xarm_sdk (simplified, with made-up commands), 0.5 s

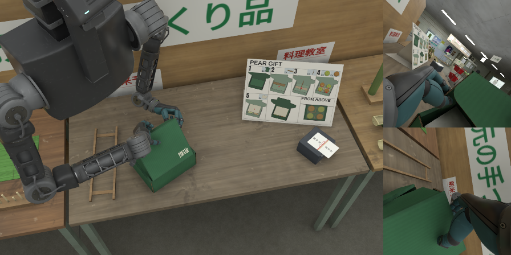R 93 148 1008, 7 62 -78, -100 9 -2, 59, tips 15 11 125, 20 85 125, 4 84 125, -12 81 122. L 92 271 944, 87 -41 -28, -46 -88 -14, 0, tips 14 -38 125, 24 -54 127, 6 -51 124, -10 -43 56. Base. Camera 890 -323 2349, -44 37 -82, 69 73 -4
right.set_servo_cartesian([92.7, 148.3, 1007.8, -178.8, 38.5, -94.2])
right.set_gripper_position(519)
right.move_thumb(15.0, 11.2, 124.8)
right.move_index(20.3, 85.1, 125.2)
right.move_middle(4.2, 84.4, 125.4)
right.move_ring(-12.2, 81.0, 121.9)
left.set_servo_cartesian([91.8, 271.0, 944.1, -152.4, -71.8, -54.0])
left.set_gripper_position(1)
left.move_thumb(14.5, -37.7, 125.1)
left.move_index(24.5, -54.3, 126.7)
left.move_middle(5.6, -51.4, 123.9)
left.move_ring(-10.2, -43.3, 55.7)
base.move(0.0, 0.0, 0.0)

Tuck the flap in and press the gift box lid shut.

right.set_servo_cartesian([92.9, 147.8, 1006.9, -178.4, 38.4, -93.9])
right.set_gripper_position(370)
right.move_thumb(16.0, 17.2, 123.8)
right.move_index(20.8, 79.4, 125.2)
right.move_middle(4.1, 82.9, 125.4)
right.move_ring(-12.2, 78.5, 121.9)
left.set_servo_cartesian([91.6, 269.7, 943.9, -153.2, -71.4, -53.9])
left.set_gripper_position(179)
left.move_thumb(14.4, -28.7, 124.3)
left.move_index(23.9, -67.1, 126.1)
left.move_middle(5.6, -61.7, 124.8)
left.move_ring(-10.2, -41.7, 60.2)
base.move(0.0, 0.1, 0.0)
